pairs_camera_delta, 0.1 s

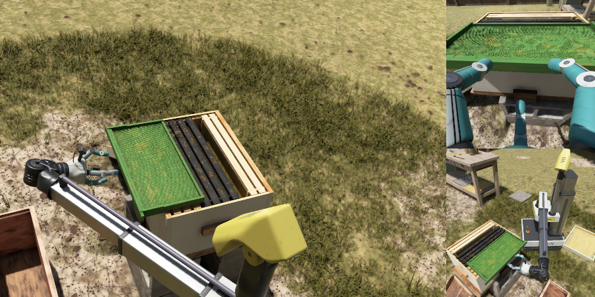R -408 72 1648, 78 -2 63, 23 94 -24, 90, tips 0 -53 147, 46 26 146, -46 26 146. Camera 1894, 14 -74 -66

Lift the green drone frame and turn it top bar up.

position x=+13 y=-1 z=+6 rotation rx=+0.0 ry=-0.3 rz=+0.4 grip=+1 thumb thumb_x=+0 thumb_y=+0 thumb_z=+0 index index_x=+0 index_y=+0 index_z=+1 middle middle_x=+0 middle_y=+0 middle_z=+1
